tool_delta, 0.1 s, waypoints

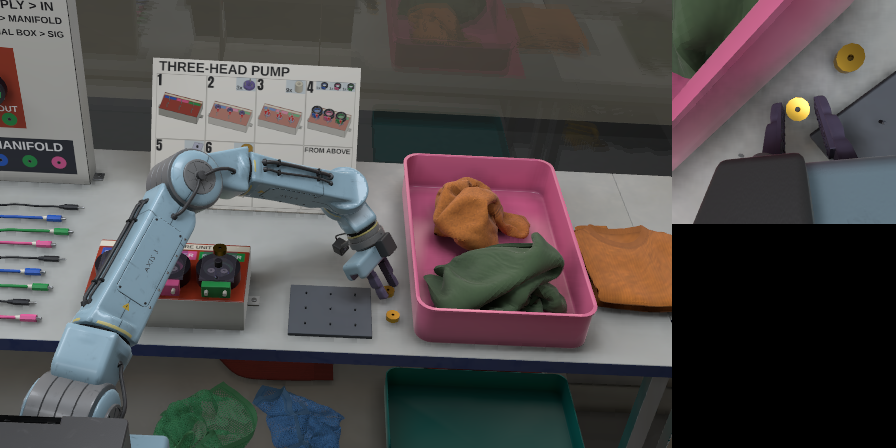R 164 1157 1328, 51 81 -30, -51 0 -86, 30. Camera 1177, 3 61 79, 100 -5 0

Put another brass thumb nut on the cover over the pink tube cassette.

R500499499500500500470
